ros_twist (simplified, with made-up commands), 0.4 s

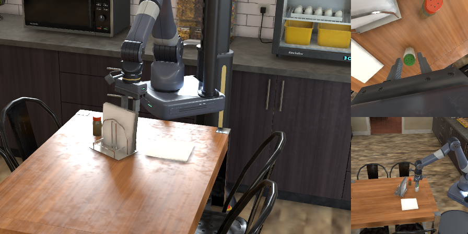R 377 381 72, 4 2 -100, 42 -91 0, 40. Camera 1037 2112 846, -40 -83 -39, -91 42 3

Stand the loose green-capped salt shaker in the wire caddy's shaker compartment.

twist: {linear: {x: 0.002, y: 0.000, z: -0.001}, angular: {x: 0.00, y: 0.00, z: 0.00}}
gripper: {position: 0.022}
